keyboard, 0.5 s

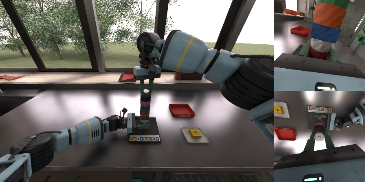R 44 226 383, 0 100 0, -95 0 -31, 31. L 63 439 384, 100 0 6, 6 0 -100, 51. Base. Camera 511, 0 50 86, 100 0 0

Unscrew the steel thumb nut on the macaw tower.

R> w1 q8 z15 L> x10
